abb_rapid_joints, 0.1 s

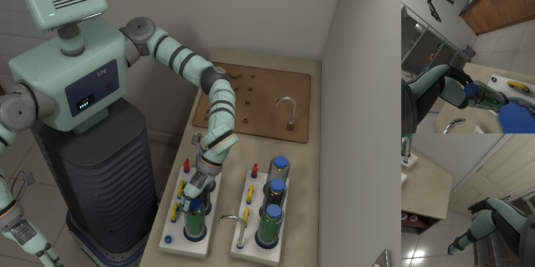R joints 39 74 10 110 114 -123 68, 469 -404 1128, 0 0 -100, 100 0 0, 81, tips 13 -10 103, 18 89 104, 3 90 105. L joints 85 25 -53 65 118 -84 -9, 559 -49 1011, 0 0 -100, -9 100 0, 31, tips 13 -17 105, 20 -59 105, 4 -62 104. Torso joints 242. Base. Camera 951 -449 1906, -45 50 -74, 74 67 0
T_ROB_R: MoveAbsJ [38.7,73.8,9.8,109.5,113.6,-123.1,68.3], vmax, fine, tool0;
T_ROB_R: g_MoveTo 80.6;
T_ROB_R: Set_thumb [12.6,-10.3,103.3];
T_ROB_R: Set_index [17.8,89.0,104.3];
T_ROB_R: Set_middle [3.4,89.6,105.3];
T_ROB_L: MoveAbsJ [85.5,25.2,-52.6,65.0,117.8,-84.4,-9.2], vmax, fine, tool0;
T_ROB_L: g_MoveTo 31.0;
T_ROB_L: Set_thumb [13.0,-17.0,104.5];
T_ROB_L: Set_index [20.2,-59.4,105.1];
T_ROB_L: Set_middle [3.9,-61.7,104.4];
Set_torso [242.0];
Set_base [0.0,0.0,0.0];

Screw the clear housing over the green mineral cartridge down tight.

T_ROB_R: MoveAbsJ [38.9,73.6,9.5,109.1,113.4,-123.1,68.1], vmax, fine, tool0;
T_ROB_L: MoveAbsJ [86.5,22.0,-50.8,57.4,123.2,-90.3,-18.8], vmax, fine, tool0;
T_ROB_L: g_MoveTo 15.9;
T_ROB_L: Set_thumb [16.1,-59.8,83.5];
T_ROB_L: Set_index [16.6,-32.8,94.1];
T_ROB_L: Set_middle [4.1,-50.4,100.4];
Set_base [0.1,0.1,0.0];
